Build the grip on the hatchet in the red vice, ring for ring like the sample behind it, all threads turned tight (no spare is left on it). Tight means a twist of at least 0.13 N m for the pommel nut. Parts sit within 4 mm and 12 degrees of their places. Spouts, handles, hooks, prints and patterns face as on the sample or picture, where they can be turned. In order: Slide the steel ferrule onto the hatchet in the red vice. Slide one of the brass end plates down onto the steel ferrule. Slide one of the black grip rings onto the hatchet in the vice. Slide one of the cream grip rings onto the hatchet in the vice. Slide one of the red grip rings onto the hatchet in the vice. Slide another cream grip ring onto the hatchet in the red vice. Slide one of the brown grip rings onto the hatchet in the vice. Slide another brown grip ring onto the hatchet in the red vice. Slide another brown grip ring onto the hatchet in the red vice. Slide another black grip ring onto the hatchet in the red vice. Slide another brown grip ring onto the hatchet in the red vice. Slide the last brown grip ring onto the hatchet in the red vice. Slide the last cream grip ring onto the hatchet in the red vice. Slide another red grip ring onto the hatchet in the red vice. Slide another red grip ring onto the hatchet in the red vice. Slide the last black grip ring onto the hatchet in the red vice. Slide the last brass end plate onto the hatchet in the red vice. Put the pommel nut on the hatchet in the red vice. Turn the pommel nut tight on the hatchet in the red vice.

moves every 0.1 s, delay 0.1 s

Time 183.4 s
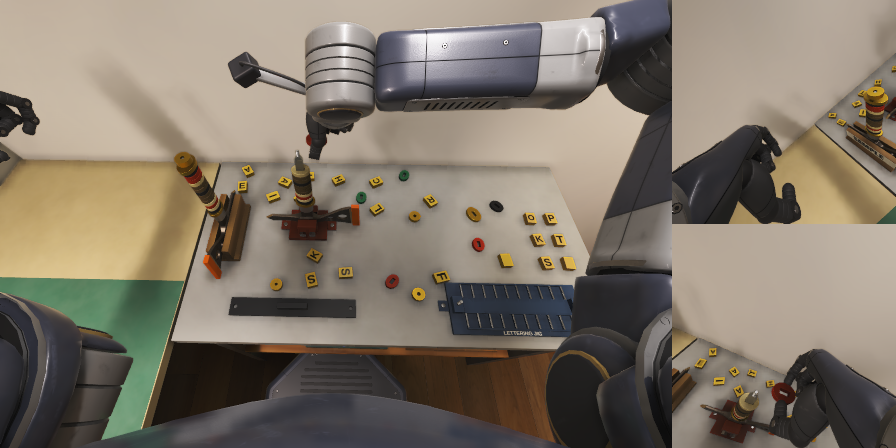C560 R493591340483598503516500599012t517527607i517564609m507545563r490543556l478542551e577532309 L380583330509600499480500402026t516481607i516425608m506456574r490460566l479461559e379580247 E501560

R496501496t499503498i502493497
R500500498500501500500
hold
hold
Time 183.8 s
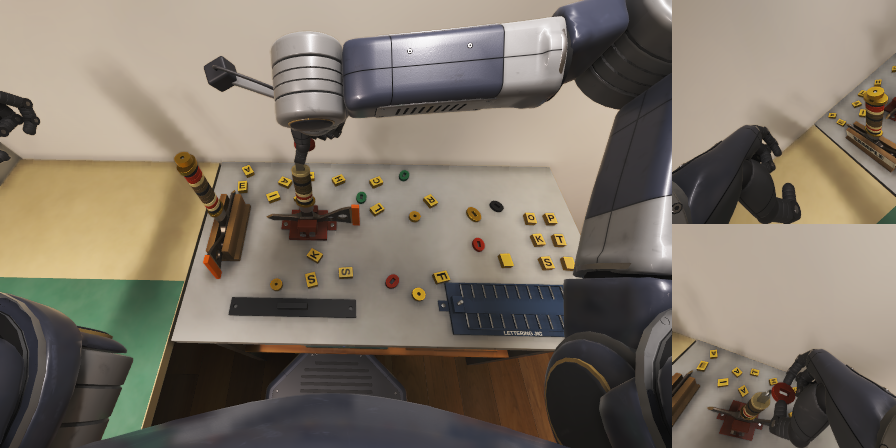C560 R490592338483598504521500598012t517527607i518564609m507545563r490543556l478542551e571532311 L380583330509600498480500402026t516481607i516425608m506456574r490460566l479461559e379580247 E501560

hold
R495501501500497500500
R491503502500494500500
R493504502500494500500
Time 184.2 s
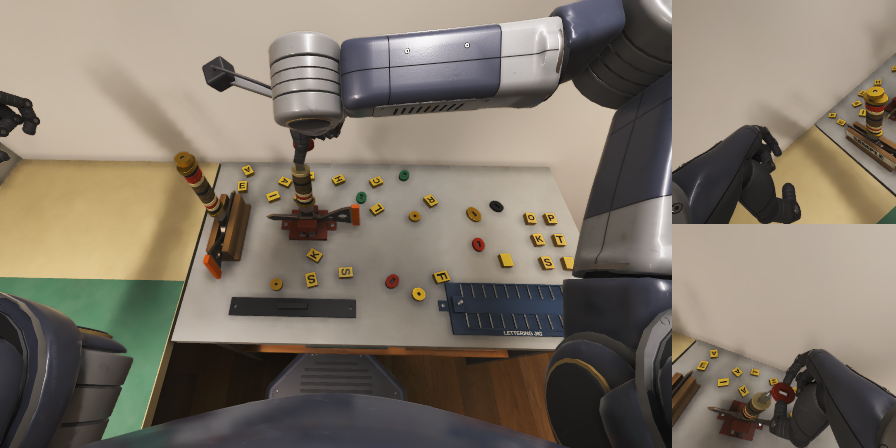C560 R488592339483599504519500598012t517527607i519564609m507545563r490543556l478542551e570533311 L380583330509600499480500402026t516481607i516425608m506456574r490460566l479461559e379580247 E501560

R496503501500495500500
R498503500500497500500
R499504500500498501500
R500506499
